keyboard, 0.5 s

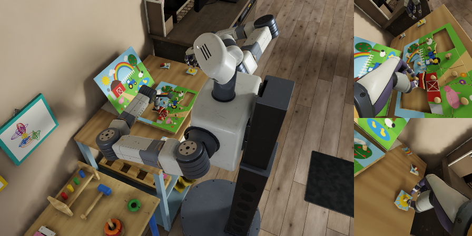R 37 1051 1386, -4 100 2, -91 -4 42, 8, tips 15 30 124, 15 64 126, 7 44 74, -10 40 66, -21 39 60. L -153 1060 1052, 0 100 4, -9 4 -100, 1, tips 15 -35 124, 16 -57 125, 7 -45 63, -10 -42 56, -22 -41 51. Base. Camera 1108, -4 74 67, 100 5 0

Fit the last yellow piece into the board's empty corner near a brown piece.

R> d1 f17 s1 x1 thumb 1 2 -1 index 1 -3 0 L> d1 f6 w1 x1
